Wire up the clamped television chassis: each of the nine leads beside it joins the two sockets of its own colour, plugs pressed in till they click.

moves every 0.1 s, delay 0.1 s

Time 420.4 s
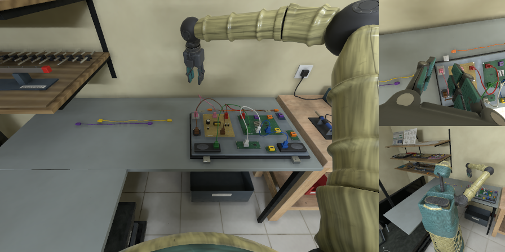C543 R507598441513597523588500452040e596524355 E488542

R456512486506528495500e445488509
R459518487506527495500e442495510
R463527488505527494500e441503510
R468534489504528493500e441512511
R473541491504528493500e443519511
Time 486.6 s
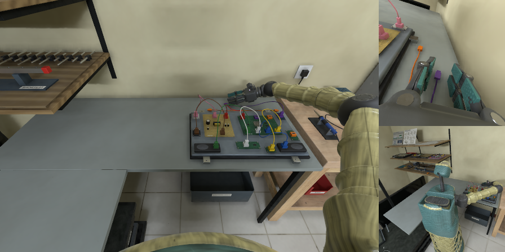C543 R567647470411542519521501598040e632579348 E488542

R495502498500500500490
R496503499
R496504500500500500487
R496504500
R496504500
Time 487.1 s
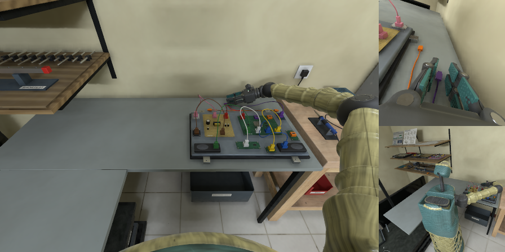C543 R565649469411542519521501598024e631580348 E488542

R496504500
R496504500
R496503501
R496503501
R499499499
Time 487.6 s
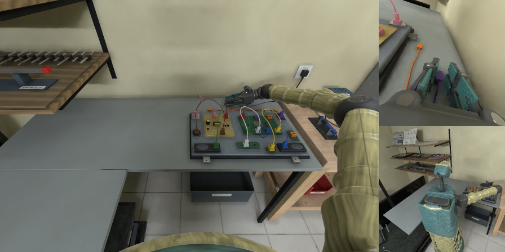C543 R564651470411542519521501598024e630581349 E488542

hold
hold
hold
hold
hold
hold
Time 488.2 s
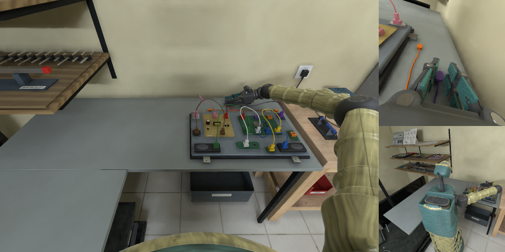C543 R564651470411542519521501598024e630581349 E488542

R499499500500500500476
hold
hold
hold
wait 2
R505485497500500499500
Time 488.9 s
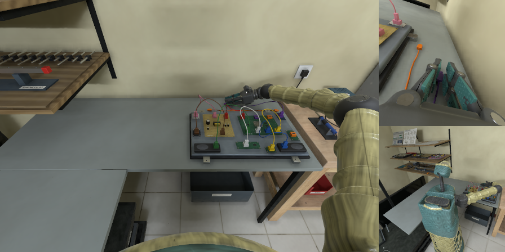C543 R564651470411542519521501598015e630581349 E488542

R510471495500502498500
R515467493498506493500e522473482
R517471493496510488500e523466478
R518474494496512486500
R518479495495513485500
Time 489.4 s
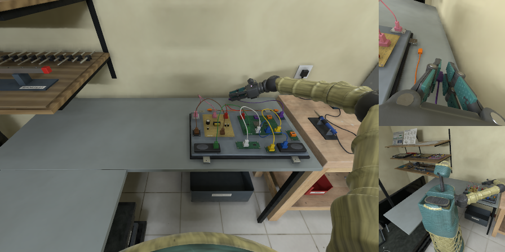C543 R570639468418551525530501595015e639569342 E488542

R517481496493513485500
R517482497492513485500
R517483498491514484500
R517483496489516484500
R517482495488517483500e470443502
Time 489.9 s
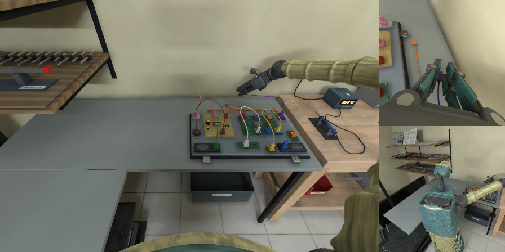C543 R580629466443574535554501584015e639545336 E488542

R517482493486518483500
R516483490484518483500
R515484486482519484500
R512486483481519485500
R509489480481518487500
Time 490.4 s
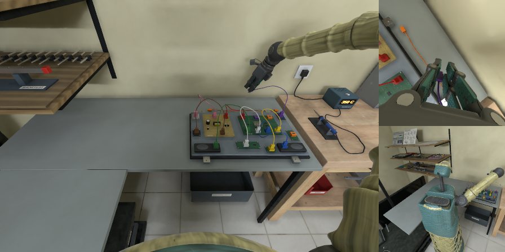C543 R590621461479594525579502561015e619516338 E488542

R506491478480518488500e447478514
R504495475478519490500e438483518
R500497472478519492500e432488521
R499501470478518493500e435497521
R499506467477518494500e441508522
